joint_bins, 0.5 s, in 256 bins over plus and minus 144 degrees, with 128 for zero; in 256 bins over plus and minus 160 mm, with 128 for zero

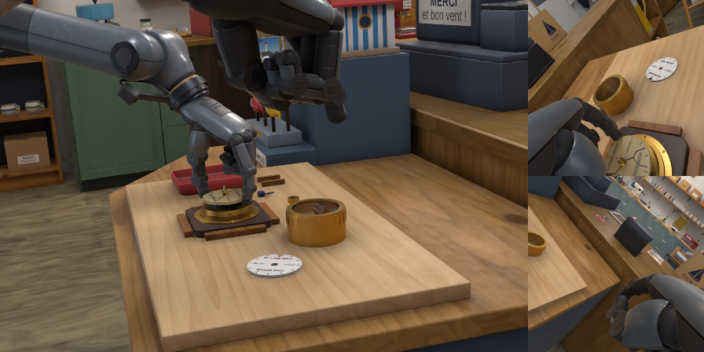R joints 59 87 -28 109 -87 74 -161, 516 -193 1085, 8 3 -100, 92 37 8, 0, tips 35 77 95, 30 110 120, 6 40 65, -13 38 60. L joints 92 99 -96 119 107 -38 -8, 554 290 907, 1 -1 -100, -76 65 -1, 39, tips 16 -8 124, 27 -84 125, 6 -44 72, -13 -40 64. Torso joints 538. Camera 383 -698 1195, 22 94 -26, 97 -24 -7

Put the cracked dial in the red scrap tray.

128 128 128 128 128 128 128 0 128 128 128 128 128 128 128 128 128 128 128 128 128 128 128 128 128 128 128 64 128 127 128 128 129 127 128 128 125 128 128 125 128
